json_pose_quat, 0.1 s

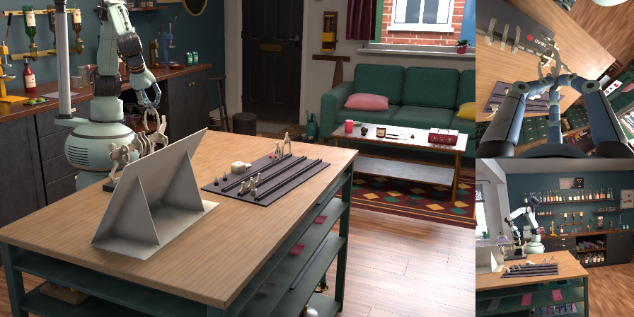R -224 -401 280, 40 1 -92, 92 0 40, 9, tips 0 -10 146, 13 6 146, -11 6 147. Base. Camera -1714 -1543 683, 84 43 -32, 46 -89 0
{"arm": {"position": [-0.224, -0.401, 0.280], "rotation": [0.141, 0.691, 0.694, 0.147], "gripper": 0.009, "thumb": [0.000, -0.010, 0.146], "index": [0.013, 0.006, 0.146], "middle": [-0.011, 0.006, 0.147]}, "base": [0.000, 0.000, 0.000]}

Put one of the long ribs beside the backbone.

{"arm": {"position": [-0.221, -0.402, 0.265], "rotation": [0.141, 0.679, 0.708, 0.132], "gripper": 0.000, "thumb": [0.000, -0.009, 0.147], "index": [0.005, 0.006, 0.143], "middle": [-0.003, 0.005, 0.143]}}
